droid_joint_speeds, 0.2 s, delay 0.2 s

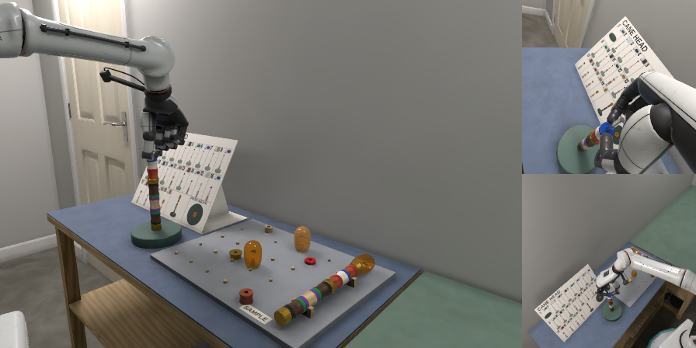R joints -20 3 92 4 74 -59, 523 283 226, -16 0 -99, 59 80 -9, 9, tips 24 44 155, 25 85 157, 9 64 89, -14 61 80, -31 59 73. Torso joints 328. Base. Camera 220 -689 429, 54 80 -24, 83 -56 0

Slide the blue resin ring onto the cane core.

[0.00, 0.00, 0.00, 0.00, 0.00, 0.00, 0.92, 0.000, -0.025, 0.010, 0.000, 0.022, 0.005, 0.000, 0.000, 0.000, 0.000, 0.000, 0.000, 0.000, 0.000, 0.000, 0.000, 0.000, 0.000, 0.00]
